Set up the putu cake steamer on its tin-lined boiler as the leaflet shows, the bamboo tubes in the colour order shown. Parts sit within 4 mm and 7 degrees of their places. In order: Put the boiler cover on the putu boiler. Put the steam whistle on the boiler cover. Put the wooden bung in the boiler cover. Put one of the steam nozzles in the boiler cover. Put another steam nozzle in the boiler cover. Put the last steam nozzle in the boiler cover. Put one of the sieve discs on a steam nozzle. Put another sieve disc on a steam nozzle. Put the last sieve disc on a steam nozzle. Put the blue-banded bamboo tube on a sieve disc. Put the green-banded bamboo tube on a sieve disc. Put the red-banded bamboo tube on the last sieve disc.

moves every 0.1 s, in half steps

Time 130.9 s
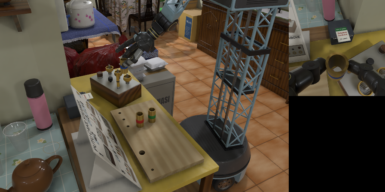C533 R474629528428567485480500598031t500471676i530596676m500526678r470597676e567486486

R447510603500506500500e406526536
R448512605501506502500e408530538
R448510605499506503500e410530539
R449512604500506500500e410532549
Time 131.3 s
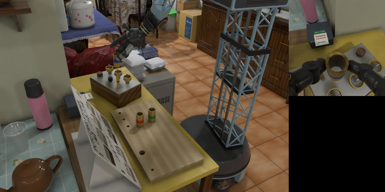C533 R463631549426567488484500599031t500471676i530596676m500526678r470597676e548492494

R449514604500506500500e412530552
R449518604500506500500e416536554
R454524596e422542552
R458532584500504500500e431546549
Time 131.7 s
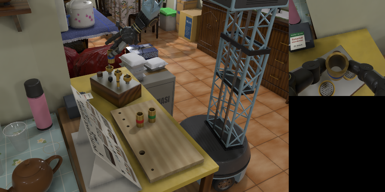C533 R453636570426567491487500599031t500471676i530596676m500526678r470597676e530499505

R467538566e445548540
R479542548e460548527
R491538526500502500500e479542512
R497530509
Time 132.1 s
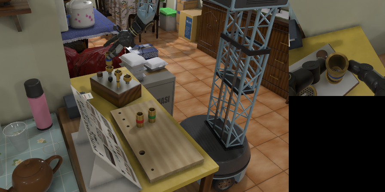C533 R449644578426567492489500599031t500471676i530596676m500526678r470597676e521509511

R500518500
R500506500
hold
hold
R501502497
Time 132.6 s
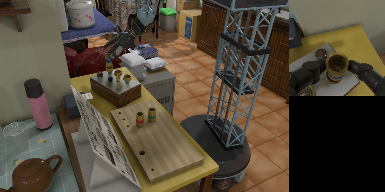C533 R449645579426567492489500599031t500471676i530596676m500526678r470597676e520511511

R502506496
R502508496
R501506497
R501504497
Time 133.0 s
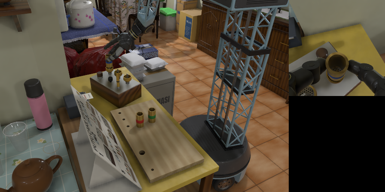C533 R449647578426567492489500599031t500471676i530596676m500526678r470597676e521512511

R500506500
R500508500
R500508500
R500508500
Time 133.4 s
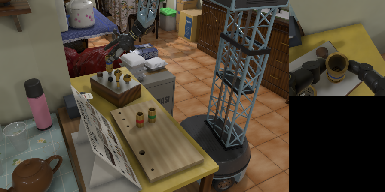C533 R449648578426567492489500599031t500471676i530596676m500526678r470597676e520513511

R501510502e501514497
R500512500e502518496
R500512500
hold
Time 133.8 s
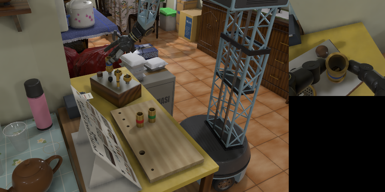C533 R449650577426567492489500599031t500471676i530596676m500526678r470597676e520516510

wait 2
R500500500
Rt500506498i500499500m500490497r500499500
Rt500502499m500497499
Rt500499500i500501500m500501500r500501500
Ri500501500r500501500
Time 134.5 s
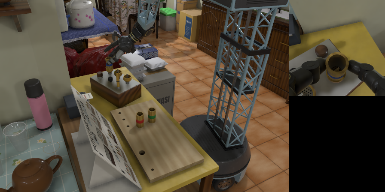C533 R449651578426567492489500599034t500470676i530596676m500528678r470597676e520516511

Rt500499500
Rt500499500m500501500
Rt500497500m500503500
Rt500493500i500509495m500507500r500509495
Rt500494500i500517490m500505500r500516491
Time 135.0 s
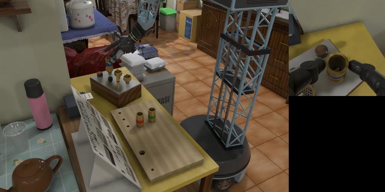C533 R449651578426567492489500599041t500467676i530598675m500531678r470599675e520516511

Ri500519488r500516490
Ri500518488m500501500r500513491
hold
Ri500507494r500507494
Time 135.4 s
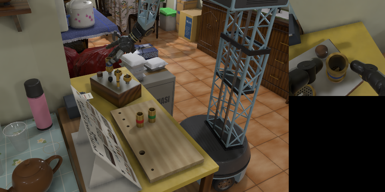C533 R449651578426567492489500599048t500463676i530621660m500534678r470616665e520516510

Ri500503497r500505496
Ri500503497r500505496
R500498500t500499500m500502500
R500482500t500498500r500505496
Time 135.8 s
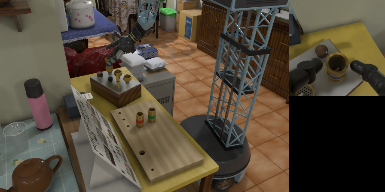C533 R449651578426567492489500599048t500463676i530621660m500535678r470621661e520516510

R502464499i500505496m500502500r500504496
R509448489500498500500e518450488
R519444471500496500500i500502498e530448480
R537458444500492500500e544454465
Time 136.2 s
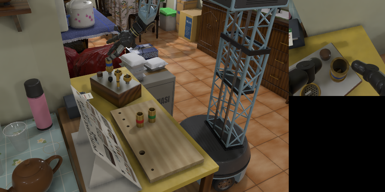C533 R451641575426567491488500599052t500461676i530625657m500536678r470624657e524507509

R552476424500488500500e555472456
R559496412499486503500e562492446
R560506409499486503500e564504448
R561514411499484503500e564510448
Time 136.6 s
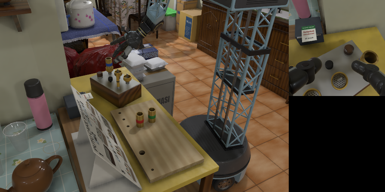C533 R462639558427566485479500598052t500461676i530625657m500536678r470625657e536503498

R561516411498480501500e559516455
R562518413498480501500e559516458
R559518412498480501500e560514460
R559518412499480503500e561512461
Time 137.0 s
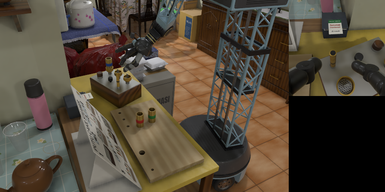C533 R475642539429566474466500594052t500461676i530625657m500536678r470625657e549506489

R559516412499478503500e562510463
R561516411498478501500e563512468
R559516412498478501500e564512469
R559518412498480501500e563510472
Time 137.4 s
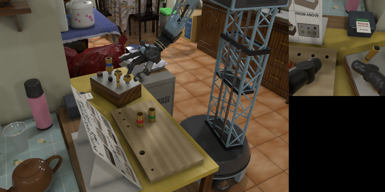C533 R487646520433564464452500588052t500461676i530625657m500536678r470625657e563508482

R559518412498480501500e564508474
R560520414498482501500e564510476
R560526414498482501500e560514479
R556536419498484501500e553522481
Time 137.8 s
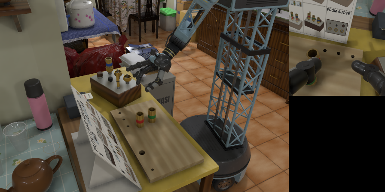C533 R500650502437563455441500581052t500461676i530625657m500536678r470625657e576510477

R551546425500486500500e548532485
R539554443500488500500e533540488
R528558459500492500500e523552492
R515554480498494501500e508552494
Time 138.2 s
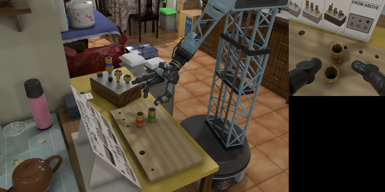C533 R508661489441563450434499576052t500461676i530625657m500536678r470625657e584518474

R506542491e499542498
R502524499e496524501
Re500510500
hold
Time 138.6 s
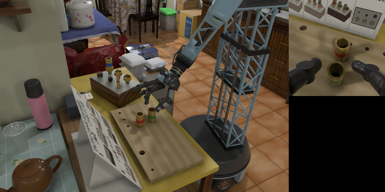C533 R509667488442563448433500575052t500461676i530625657m500536678r470625657e584525474

hold
hold
hold
R500514500
R501528502501500497500
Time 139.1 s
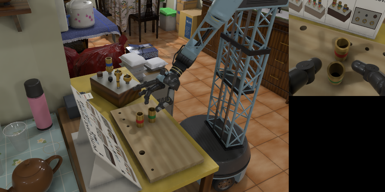C533 R509668487442563448433500575052t500461676i530625657m500536678r470625657e584525474

R499536503e494530502
R498536501e498534501
R502532499e501534502
R500522500
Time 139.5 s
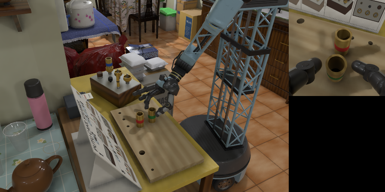C533 R509675488442563448433500575052t500461676i530625657m500536678r470625657e583532474

R500510500
hold
hold
hold
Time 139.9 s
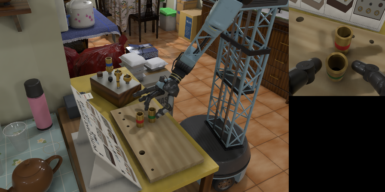C533 R509676488442563448433500575052t500461676i530625657m500536678r470625657e582533474

Rt500502500m500499500
Rt500505500m500495500
Rt500505500
Rt500505500m500495500
Rt500505500m500495500
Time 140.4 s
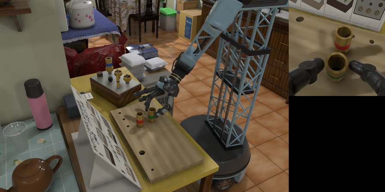C533 R509676488442563448433500575041t500466676i530625657m500531678r470625657e582533474

Rt500505500m500495500
Rt500505500m500495500
Rt500505500m500495500
Rt500501500m500499500
Rt500504499i500498502m500494498r500498502
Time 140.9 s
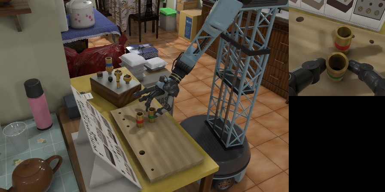C533 R509676488442563448433500575034t500470676i530625657m500527678r470625657e583533474

Rt500507497i500493506m500489496r500493506
Rt500509497m500487496r500493506
R500498500i500492506r500492506
R500486500i500492506m500487496r500492506
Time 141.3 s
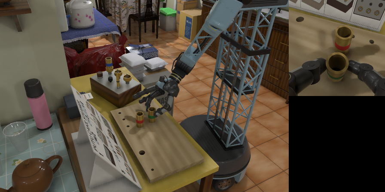C533 R509676488442563448433500575031t500472676i530616664m500526678r470616664e582533474

R499470503i500492506r500492506
R496452508500502500500i500492505r500492505e503458498
R492440513500506500500i500492505r500492505
R485430527500508500500i500492505r500492505e494436502
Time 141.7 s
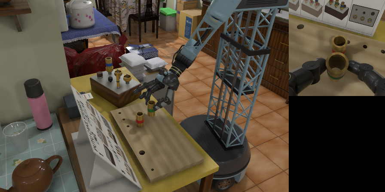C533 R508666490441563450435500576031t500472676i530606671m500526678r470606671e583525474

R473424542500510500500i500492505r500492505e481436508
R462430562500514500500r500492504e472448512
R454440575498516501500e460462515
R448452583498518501500e447472519
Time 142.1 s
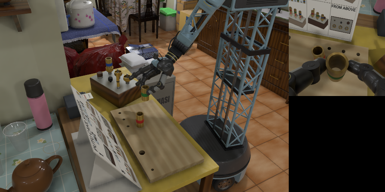C533 R500652503436563456443500582031t500472676i530600675m500526678r470597675e577513476

R445464590500518500500r500497501e440480521
R444470593500518500500e438486522
R444474593501520502500e439490524
R444476593501520502500e440494526
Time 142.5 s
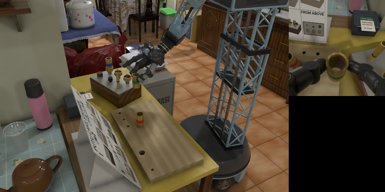C533 R489646522431563465455500589031t500472676i530599675m500526678r470595676e564510481

R444474593500520500500e440490529
R444474593500520500500e439488531
R443474591500520500500e437486535
R443476591501518502500e436490538
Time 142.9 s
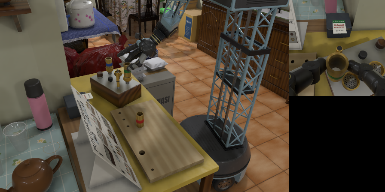C533 R477641542427563475468500595031t500472676i530599675m500526678r470595676e551508488

R446480592500516500500e436496541
R448488588500514500500e437504542
R451498578500512500500e442512539
R460514563501510502500e452526532
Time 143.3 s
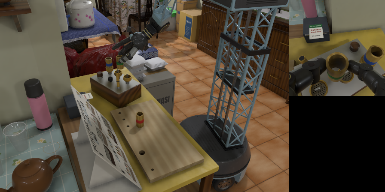C533 R466639559425563482477501597031t500472676i530599675m500526678r470595676e538508496

R474526547e464534522
R486530526e477536513
R495526511502502499500e492530506
R501516502
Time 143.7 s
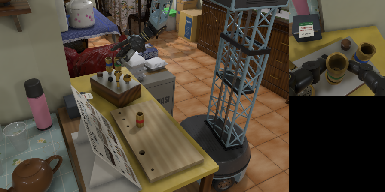C533 R464645564424563484479500598031t500472676i530599675m500526678r470595676e532515500

R502506499
R500500500500500500500
hold
hold
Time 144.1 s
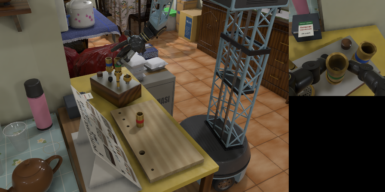C533 R464645564424563484479500598031t500472676i530599675m500526678r470595676e532515499

R499504498
R498508497
R499510498
R500508500
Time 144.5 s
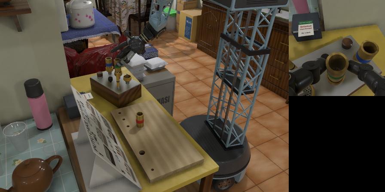C533 R463647564424563484479500598031t500472676i530599675m500526678r470595676e532516500

R501506502
R500508500
R500510500
R500512500
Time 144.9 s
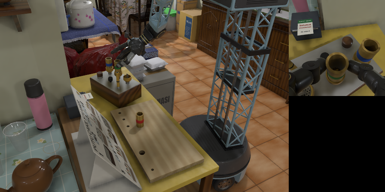C533 R463649564424563484479500598031t500472676i530599675m500526678r470595676e532518500

R500512500e502518499
R500512500
hold
hold
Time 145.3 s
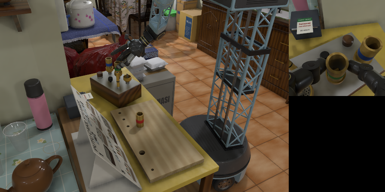C533 R463651564424563484479500598031t500472676i530599675m500526678r470595676e532520500

hold
Rt500504499m500493498
Rt500499500m500499500
Rm500501500
hold
Rt500499500m500501500
Rm500501500
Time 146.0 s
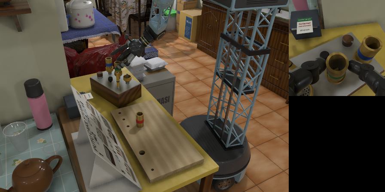C533 R463651564424563484479500598035t500470676i530599675m500528678r470595676e532520500

Rt500495500i500502499m500505500r500502499
Rt500494500i500513492m500506500r500515492
Ri500519488r500517491
Ri500518488r500516490
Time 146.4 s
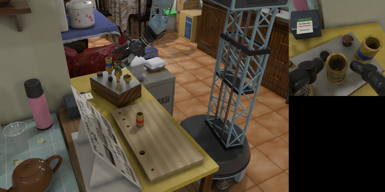C533 R463650564424563484479500598046t500464676i530614666m500534678r470609669e532520500

Ri500511491r500515489
Ri500507494r500513490
hold
Ri500503497
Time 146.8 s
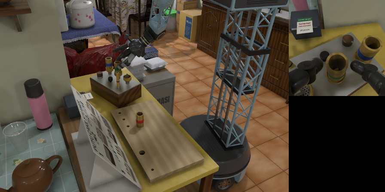C533 R463650564424563484479500598047t500464676i530621660m500534678r470623658e532520499

Ri500505496r500502498
hold
hold
R500480500t500498500m500502500
R501460497e506460498
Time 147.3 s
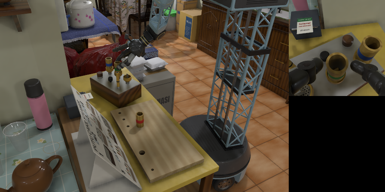C533 R463649564424563484479500598048t500463676i530623658m500535678r470624657e532519500

R508444480500498500500t500498500e523442487
R517444457500496500500e539440479
R526456427500492500500e557446467
R535478404500488500500e569462459
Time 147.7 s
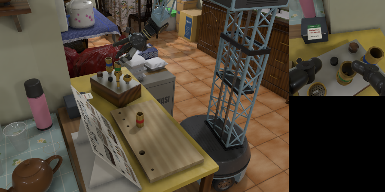C533 R467639555425563481476500597051t500462676i530623658m500536678r470625657e539507495

R540496391498486501500e572476456
R542504390498484501500e568486461
R541510393500482500500e568496464
R540512394500480500500e564496466
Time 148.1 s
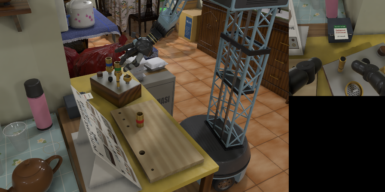C533 R475639533427563473465500594051t500462676i530623658m500536678r470625657e554503487

R541514393500480500500e562496470
R541514393498480501500e559494473
R541512393497480499500e558494475
R540512391499480498500e559498480
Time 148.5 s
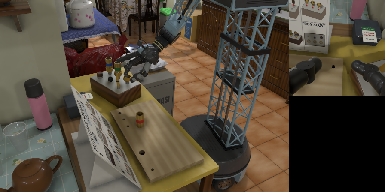C533 R483642510432563463452500588051t500462676i530623658m500536678r470624657e567503481

R540520394500482500500e553502481
R539530397500482500500e548516482
R534548407500484500500e537534483
R532566418500484500500e528554484
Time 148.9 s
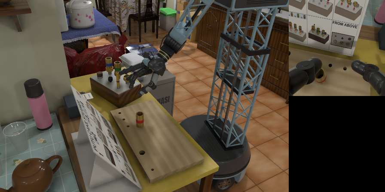C533 R491648488437563455441500581051t500462676i530623658m500536678r470624657e577506477

R523576441500488500500e515566487
R514574464498490501500e506574491
R509564484e501564494
R504548495499498498500e495550496
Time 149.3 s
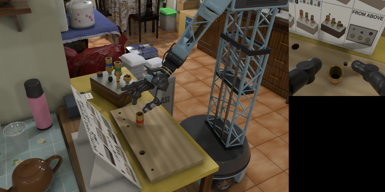C533 R495663479440562450436500577051t500462676i530623658m500536678r470624657e579520475

R500526500
hold
hold
R500498500
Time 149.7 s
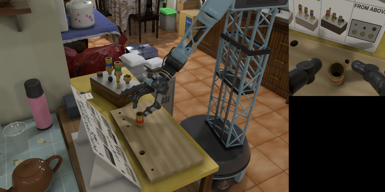C533 R495667479440563450436500577051t500462676i530623658m500536678r470624657e579523475

hold
hold
R498514501
R498528501
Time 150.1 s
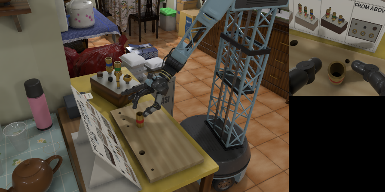C533 R495668479440563450436500577051t500462676i530623658m500536678r470624657e579523475

R499538503
R501538502e498538501
R501532502e503536501
R500522500
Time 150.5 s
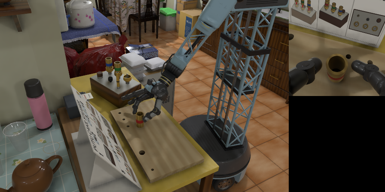C533 R495676479440563450436500577051t500462676i530623658m500536678r470624657e578531475

R500510500
hold
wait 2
Rt500502500m500498500
Rt500505500m500495500
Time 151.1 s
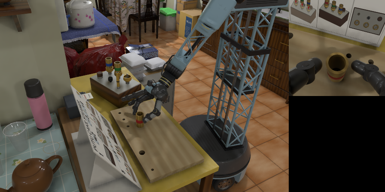C533 R495676479440563450436500577050t500462676i530623658m500535678r470624657e578532476

hold
Rt500505500m500495500
Rt500505500m500495500
Rt500505500m500495500
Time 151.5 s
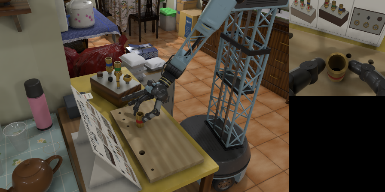C533 R495676479440563450436500577037t500468676i530623658m500529678r470624657e578532476

Rt500505500m500495500
Rt500505500m500495500
Rt500502499i500501499m500497499
Rt500504498i500499501m500492497r500497503
Rt500507498i500495504m500487496r500494505
